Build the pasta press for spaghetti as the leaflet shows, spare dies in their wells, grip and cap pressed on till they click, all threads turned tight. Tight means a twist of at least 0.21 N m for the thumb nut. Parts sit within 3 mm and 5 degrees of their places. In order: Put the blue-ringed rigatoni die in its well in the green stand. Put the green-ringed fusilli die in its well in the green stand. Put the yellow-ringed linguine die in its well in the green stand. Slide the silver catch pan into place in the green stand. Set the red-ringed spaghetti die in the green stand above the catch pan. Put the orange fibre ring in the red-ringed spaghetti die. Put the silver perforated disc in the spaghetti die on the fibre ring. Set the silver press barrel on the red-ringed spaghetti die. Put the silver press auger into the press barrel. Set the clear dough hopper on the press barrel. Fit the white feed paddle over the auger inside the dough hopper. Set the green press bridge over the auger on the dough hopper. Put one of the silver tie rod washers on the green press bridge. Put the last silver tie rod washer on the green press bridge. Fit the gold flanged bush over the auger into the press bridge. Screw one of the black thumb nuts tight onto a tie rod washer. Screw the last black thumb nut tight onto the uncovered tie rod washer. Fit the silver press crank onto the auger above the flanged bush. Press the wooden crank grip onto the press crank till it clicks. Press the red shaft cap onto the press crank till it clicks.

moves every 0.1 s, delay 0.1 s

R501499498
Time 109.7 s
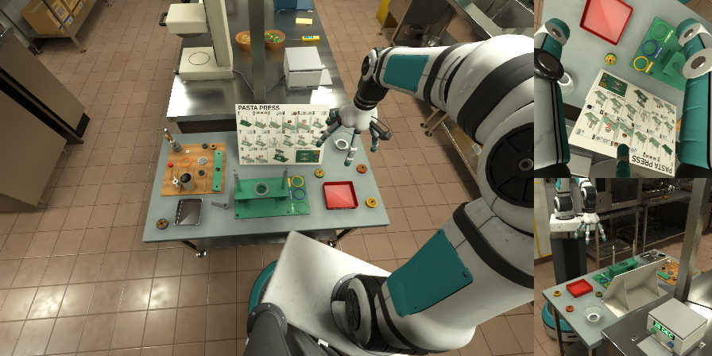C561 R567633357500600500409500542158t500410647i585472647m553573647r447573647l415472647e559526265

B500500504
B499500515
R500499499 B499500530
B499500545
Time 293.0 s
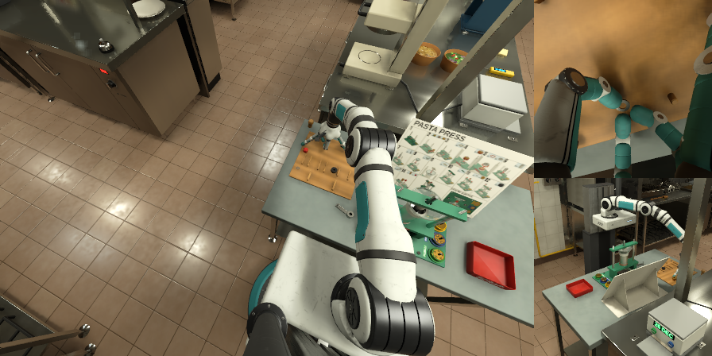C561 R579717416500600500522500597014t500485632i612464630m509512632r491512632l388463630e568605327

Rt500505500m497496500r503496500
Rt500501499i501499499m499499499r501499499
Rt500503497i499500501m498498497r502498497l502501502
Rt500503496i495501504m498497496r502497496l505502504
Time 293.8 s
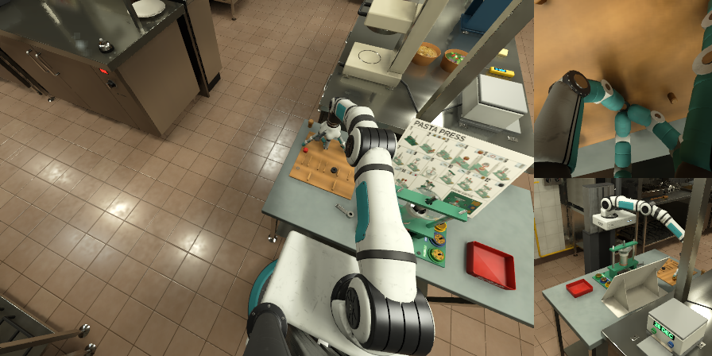C561 R579716416500600500522500597010t500488633i606465635m508510632r492511632l393465635e568604327

R503482496500499500500
R505476492
R511467484500498500500t500503498l500500499
R516461476500497500500
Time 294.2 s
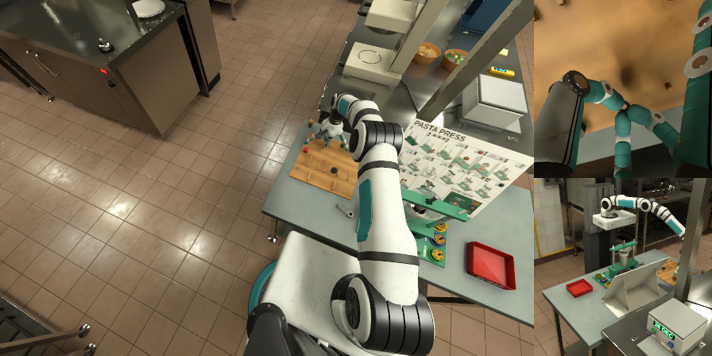C561 R580707414500600500521500598010t500488632i602467638m508511633r492511633l399467639e569591324

R521460470500497500500
R522462467500497500500
R523464466499497500500
R524466465499496500500
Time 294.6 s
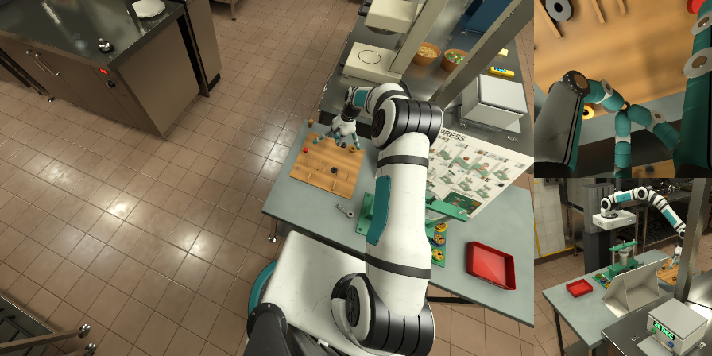C561 R588693403500600501517499599010t500488632i602467638m508511633r492511632l402468641e572574318

R525468464499496500500
R525468463499496500500
R526469463499496500500
R526470462499496500500
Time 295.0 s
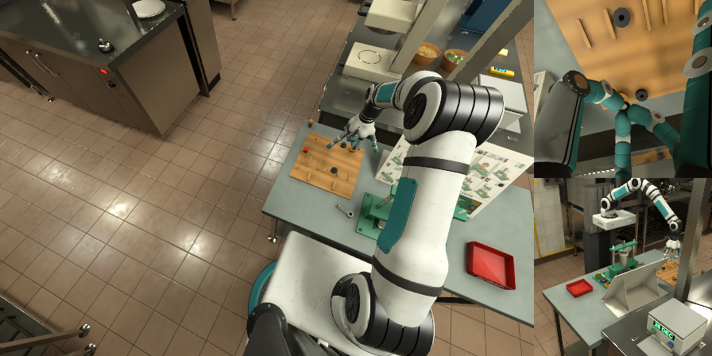C561 R598679388500600500511500599010t500488632i602467638m508511633r492511632l402468642e575558307

R526471462500496500500
R527472462500496500500
R527473461499496500500
R527473461499496500500
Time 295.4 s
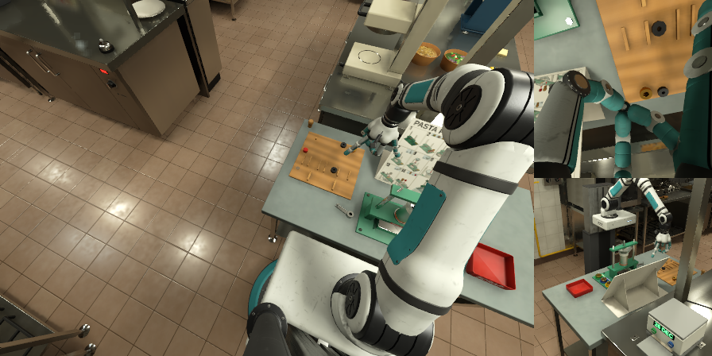C561 R610666370500600501505499600010t500488632i602467638m508511633r492511632l402468642e578543291

R527474461499496500500
R528475460499496500500
R528476460499496500500
R528476460499496500500
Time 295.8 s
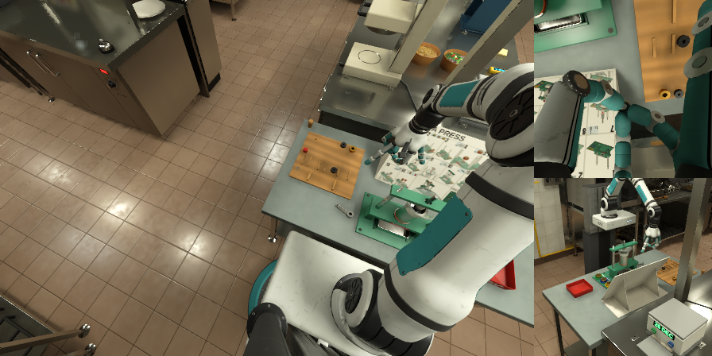C561 R620656355500600500499500600010t500488632i602467638m508511633r492511632l402468642e579536281

R528477459500495500500
R528478459500495500500
R528479458499496499500
R529481458499496499500
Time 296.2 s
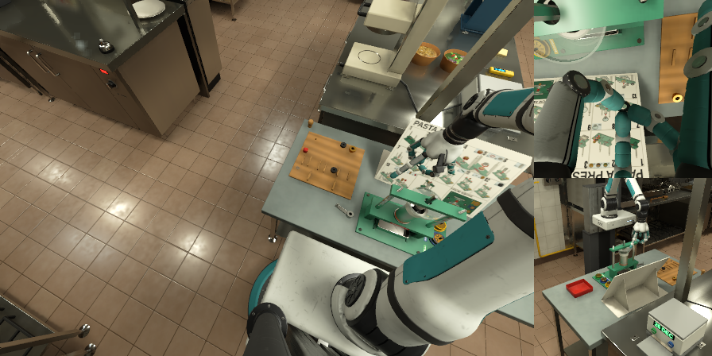C561 R631646338499600501492499600010t500488632i602467638m508511633r492511632l402468642e579531269

R529483458499495500500
R529485458499495500500
R529488457500496500500
R529493457500496500500
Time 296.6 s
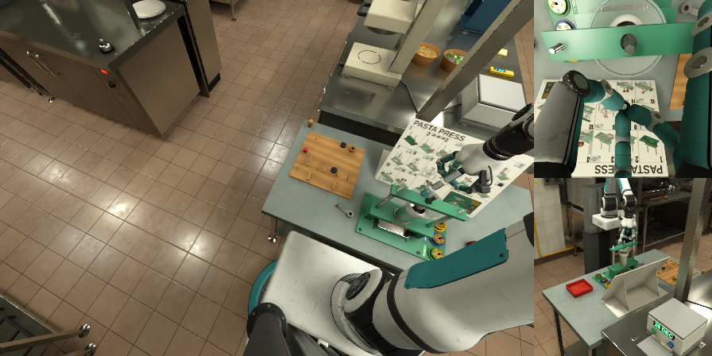C561 R645638318500600500484500599010t500488632i602467638m508511633r492511632l402468642e578527258

R526502461499496499500
R521511469499496499500
R513515481
R505515491
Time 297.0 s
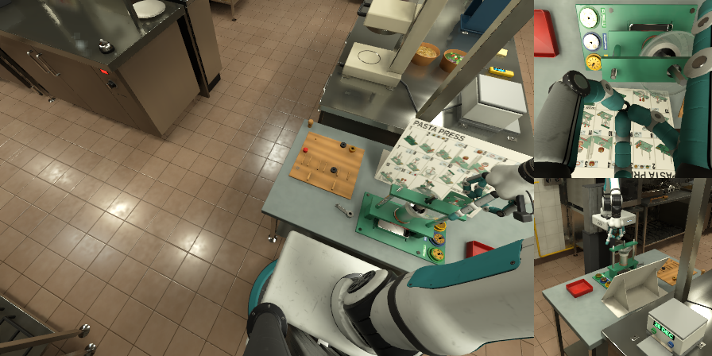C561 R655641303500600500479500598010t500488632i602467638m508511633r492511632l402468642e581528256

R501510497
R500504499
hold
hold
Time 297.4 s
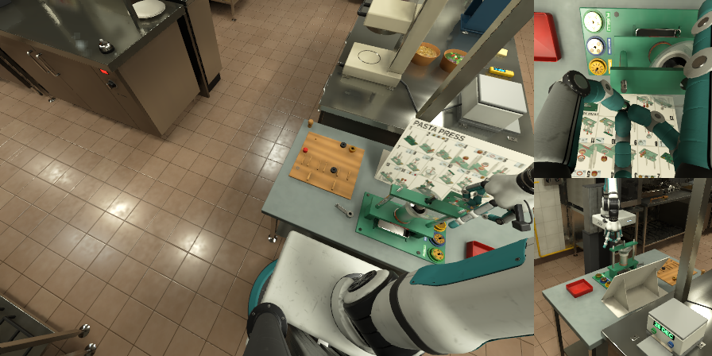C561 R656644302500600500479500598010t500488632i602467638m508511633r492511632l402468642e582528256

hold
R500500499
R500505499
R499513499
R499516499
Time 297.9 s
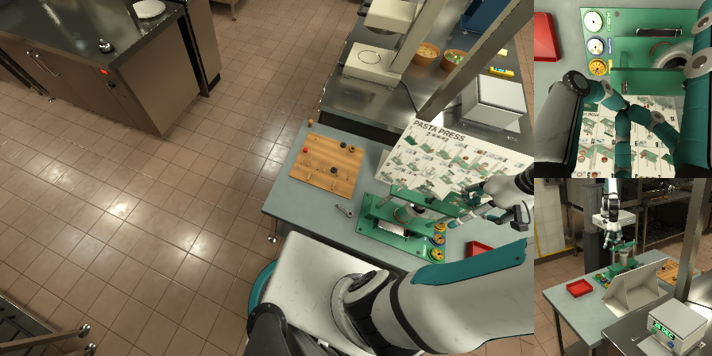C561 R656647302500600500479500598010t500488632i602467638m508511633r492511632l402468642e584529257

R499515499
R499512499
R499509499
R500505499
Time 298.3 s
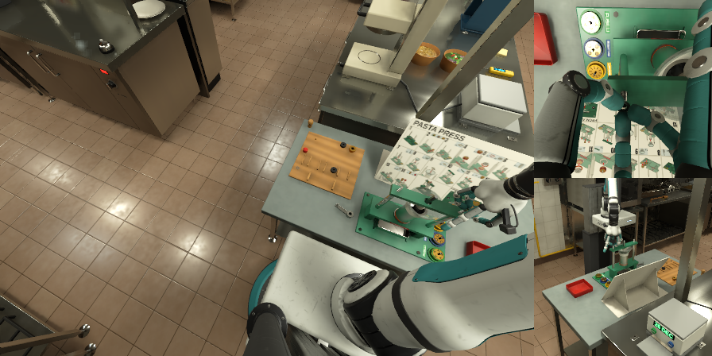C561 R656652302500600500479500598010t500488632i602467638m508511632r492511632l402468642e586530258

R500502499
hold
hold
hold
R499505499
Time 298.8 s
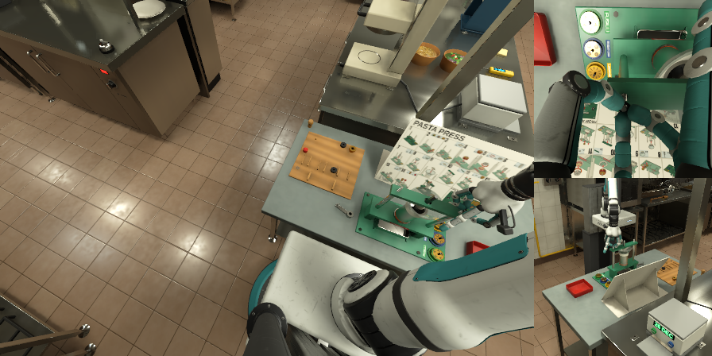C561 R656654302500600500479500598010t500488632i602467638m508510632r492511632l402468642e587530259

R499511499
R500511499
R500508499
hold
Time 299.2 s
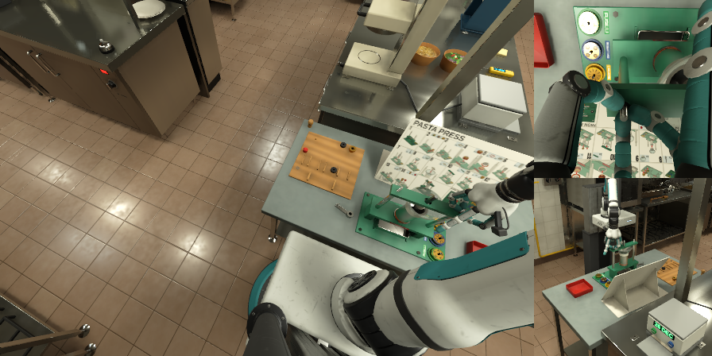C561 R656657302500600500479500598010t500488632i602467638m508510632r492511632l402468642e588531260

hold
Rl496499498
Rt500501500m500499500r500499500l499500499
Rt500499500m500501500r500501500l501500500
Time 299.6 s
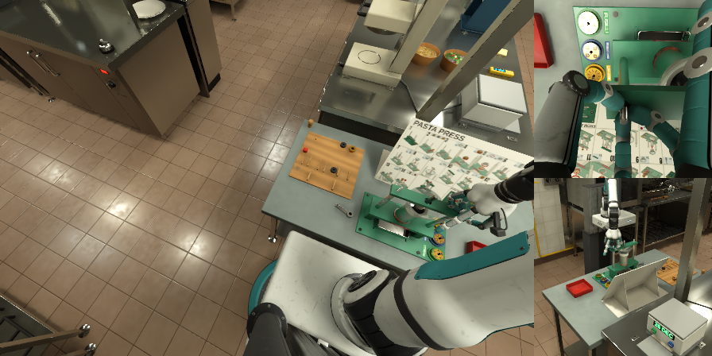C561 R656658302500600500479500598010t500488632i602467638m508510632r492511632l401468641e589531260

Rm501501500l502501502
Rt500498500r499501500l499500500
Rt500498500m501502500r499502500l499500500
Rt500495500i501500499m503504500r497504500
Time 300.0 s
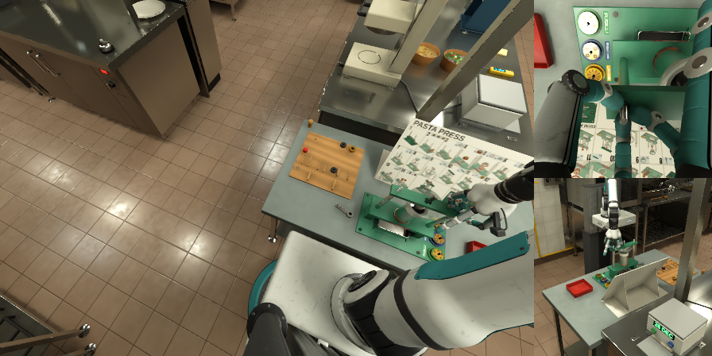C561 R656658302500600500479500598011t500487632i602467638m508511632r492511632l402468641e589531260

R500500500t500491501i504499497m505507501r495507501l495498497
Rt500491501i505498496l493497495
Rt500492501i504498496l495498496
R499498499i504499496m502503501r497503501l491497493
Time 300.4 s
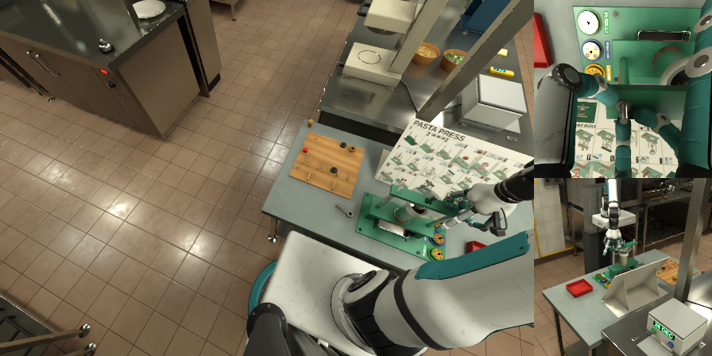C561 R656658302500600500479500598027t500478632i605466636m512517632r488517632l397466637e589531260

R499489499i506498495l491497492
R498478502500499500500t500501500i508498494m499500500r500499500
R491471511500498500500t500504498i503499498m498497498r502497498l498500498
R482471521500497500500t500502500i502499498m499499500r501499500l498499498
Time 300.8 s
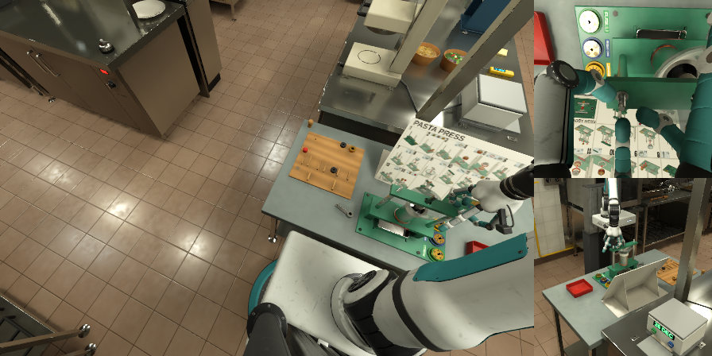C561 R655652303500600500478500598030t500476633i611464631m513518633r486518633l389464630e586530259

R473480531500496500500t500501500r501500500l499500499
R467491537500495500500t500502499i499500500m499499499r501499499l502500501
R464501540500494501500t500499500i501500499m500500501r500500501l499500499
R463506539500494501500t500502499i499501501m499498499r501498499l501500501
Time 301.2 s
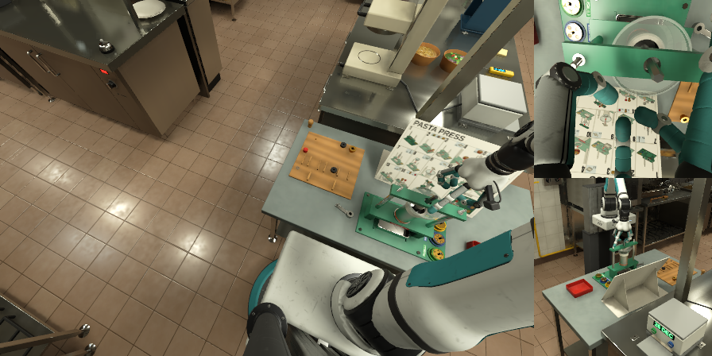C561 R644645317501600499472501596026t500479632i611464631m512517632r488517632l389464631e580528260

R462510537501494501500t500502499i495502504m499498499r501498499l504501503
R461512535501494500500t500501501i501500499m501501500r500500501l499500499
R461515534501494500500r499501501
R461516533501494501500l496499497
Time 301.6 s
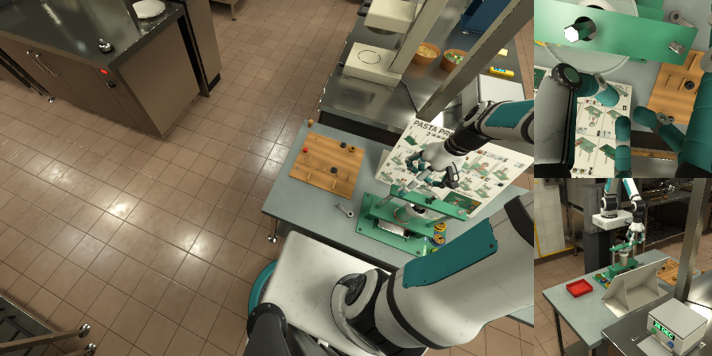C561 R627650334501600499463501593024t500480632i610464632m512516632r488516632l390464631e577529266

R460518531501494501500
R460519530501494500500
R459520528501494500500
R459520527501494501500
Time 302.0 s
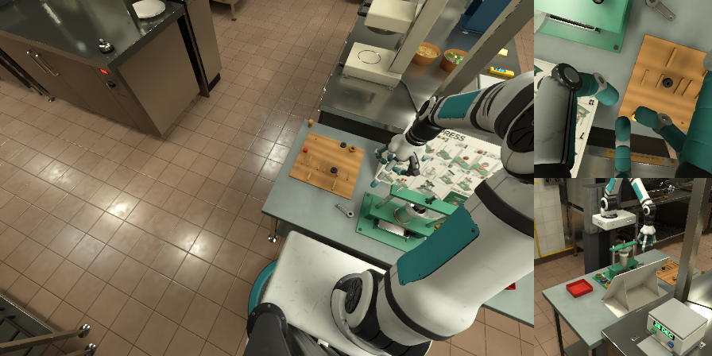C561 R610658348501600499455501589026t500479633i612464629m513517632r488517633l387463629e575532275

R458521525501494501500
R458523524501494500500
R458524522500494500500
R458524521500495501500
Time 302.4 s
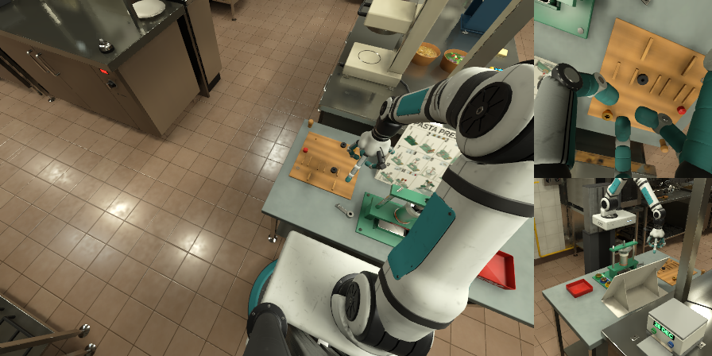C561 R590670361501600499446501584026t500479633i612464629m513517632r488517633l387463629e570538288

R457524520501495501500
R457525519501494501500
R457526517501494500500
R458528516501495500500
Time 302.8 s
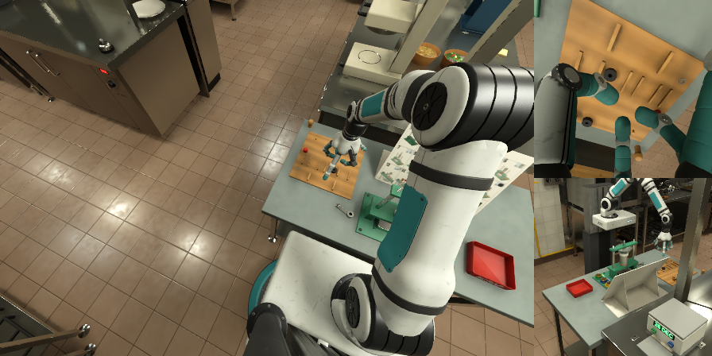C561 R574679369500600499440501580026t500479633i612464629m513517632r487517633l387463629e565544296

R458528515501495501500
R458529514501495501500
R459531512500495501500
R460532511500495500500
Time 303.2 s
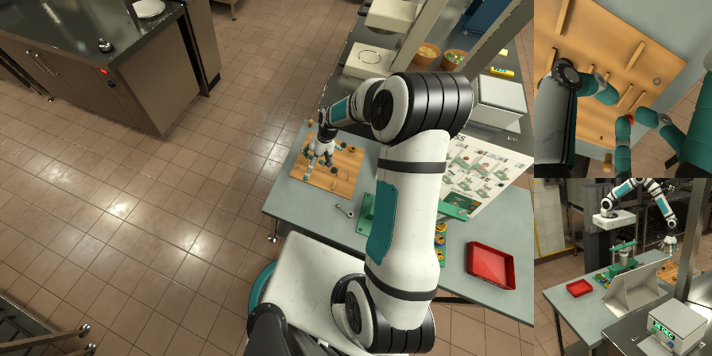C561 R554694377500600499434501575026t500479633i612464629m513517632r487517633l387463629e555556308

R466531509501496500500
R474528506501497501500
R484524503
R491519501
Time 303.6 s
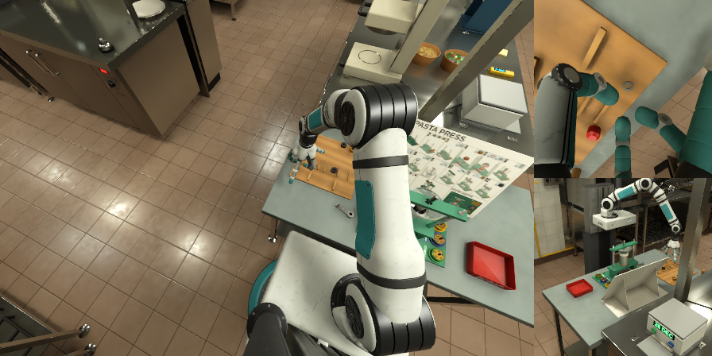C561 R543706380500600499430501572026t500479633i612464629m513517632r487517633l387463629e550564314

R497510500
hold
hold
hold
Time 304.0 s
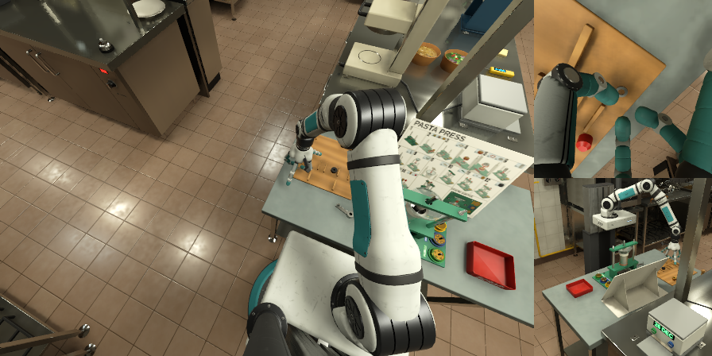C561 R541710380500600500431500572026t500479633i612464629m513517632r487517633l387463629e548568316

R501506498
R502513498
R502514499
R501510500
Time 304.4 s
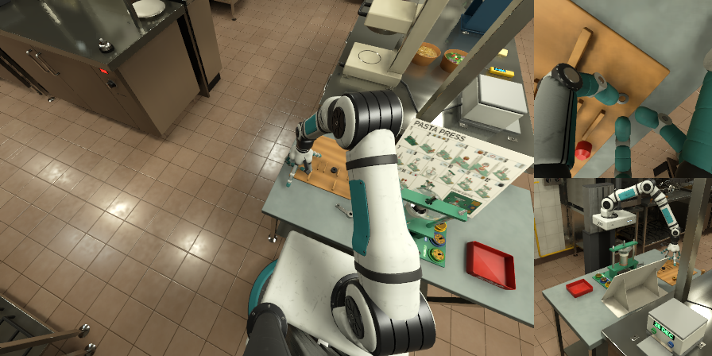C561 R541714380500600499431500572026t500479633i612464629m513517632r487517633l387463629e548570317

R501508499
R500506498
hold
hold
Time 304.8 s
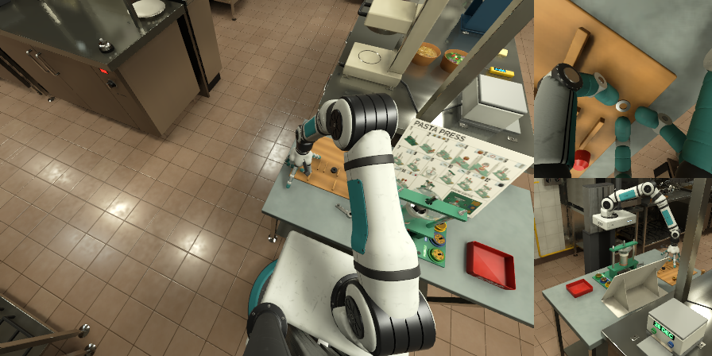C561 R541717380500600500431500572026t500479632i612464629m513517632r488517632l387463629e548573319

Rt500501500m499499500r501499500
Rt500505500m497497500r503497500
hold
Rt500504501m498497501r503497501
Rt500504501m498496501r503497501
Rt500504501m498496501r502497501
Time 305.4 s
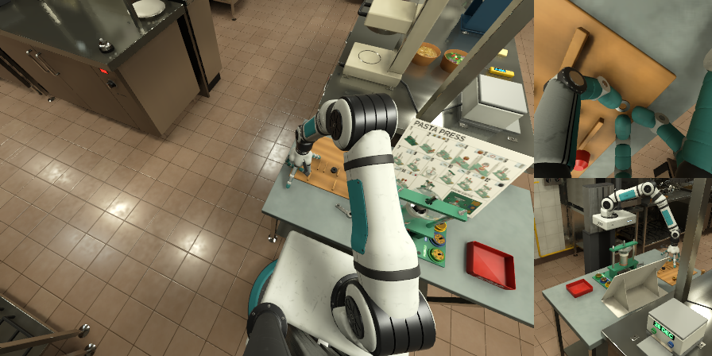C561 R541717380500600500431500572017t500484632i612464629m510514632r490514632l387463629e548573319

R501501498t500505500m497496500r503496500
Rt500505500m497496500r503496500
Rt500501500m499500500r500499500
Rt500502497i498501502m498498497r501498497l502500501
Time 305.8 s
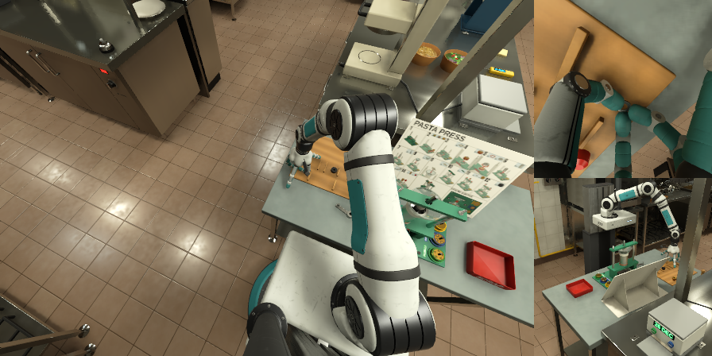C561 R541716381500600500431500572010t500488634i612464629m508511634r492511634l387463629e548573319

R501502498t500503496i495501504m498497496r502497496l505502504
R501498498i494502505m498497497r502497497l506502505
R501493498t500503498i494502505m498497498l506502505
R501490499i494502505l506502505
